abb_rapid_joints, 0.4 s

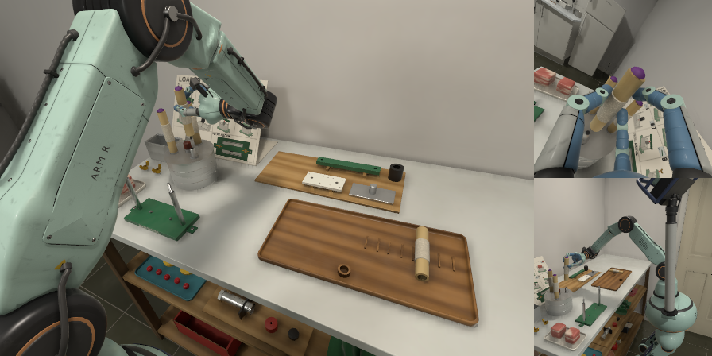R joints 0 34 95 91 82 -50, 545 254 286, 10 99 -8, 99 -9 7, 33, tips 0 -27 152, 19 12 146, -22 11 146. Torso joints 288. Base. Camera -19 -316 553, 70 42 -58, 45 -89 -9
MoveAbsJ [-0.5,34.3,95.0,91.1,82.4,-50.0], vmax, fine, tool0;
g_MoveTo 33.3;
Set_thumb [0.0,-26.6,152.1];
Set_index [19.2,12.2,146.0];
Set_middle [-21.9,11.2,146.4];
Set_torso [288.0];
Set_base [0.0,0.0,0.0];

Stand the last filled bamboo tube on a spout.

MoveAbsJ [-1.7,34.5,96.0,93.7,81.4,-50.8], vmax, fine, tool0;
g_MoveTo 18.3;
Set_thumb [0.0,-16.3,149.4];
Set_index [19.1,6.9,145.1];
Set_middle [-21.1,5.3,145.1];
Set_base [-0.1,0.0,0.0];
